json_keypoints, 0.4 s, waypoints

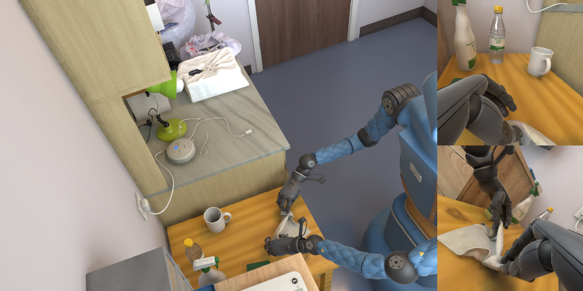R 594 -241 548, 36 21 -91, 79 46 41, 0, tips 14 41 124, 24 51 125, 6 53 125, -13 48 121. L 696 -134 547, 2 -67 -74, -100 -3 0, 25, tips 17 -26 123, 25 -67 124, 6 -67 124, -14 -67 121. Camera 857 520 1914, -5 -67 -74, -94 28 -19
{"right": {"points": [551.6, -266.0, 657.2, 586.5, -245.8, 543.7, 602.2, -236.7, 551.9], "thumb": [14.3, 40.7, 124.2], "index": [23.8, 50.9, 125.1], "middle": [5.6, 52.9, 125.5], "ring": [-12.7, 47.9, 120.5]}, "left": {"points": [693.6, -53.4, 635.9, 673.8, -134.5, 546.7, 718.5, -132.9, 546.6], "thumb": [16.9, -26.0, 123.3], "index": [25.3, -67.0, 124.4], "middle": [5.6, -67.5, 124.5], "ring": [-14.4, -67.3, 120.8]}}

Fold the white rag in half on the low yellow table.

{"right": {"points": [550.9, -266.0, 657.0, 586.5, -246.2, 543.7, 602.3, -237.0, 552.0], "thumb": [19.5, 64.8, 114.5], "index": [23.0, 36.7, 119.5], "middle": [5.6, 45.8, 121.4], "ring": [-12.2, 47.9, 120.5]}, "left": {"points": [694.7, -53.3, 637.6, 674.2, -133.5, 547.9, 719.3, -132.3, 547.8], "thumb": [17.0, -26.1, 123.3], "index": [24.9, -67.7, 124.3], "middle": [5.6, -68.1, 123.9], "ring": [-14.6, -66.9, 120.8]}}
